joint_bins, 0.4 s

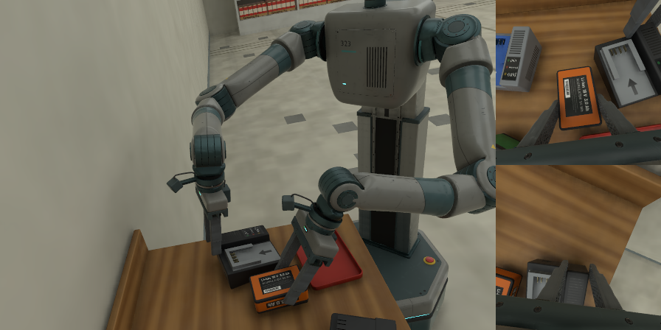R joints 78 13 -75 63 64 -93 -103, 782 -102 68, 15 -8 -99, -50 -87 0, 44. L joints 53 24 -46 86 -128 78 2, 773 111 40, 40 -34 -85, -64 -77 0, 75. Torso joints 733. Camera 1195 489 684, -61 -61 -50, -63 76 -16

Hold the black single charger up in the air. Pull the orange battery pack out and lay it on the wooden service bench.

128 128 128 127 128 128 128 123 128 127 128 126 128 128 127 183 128
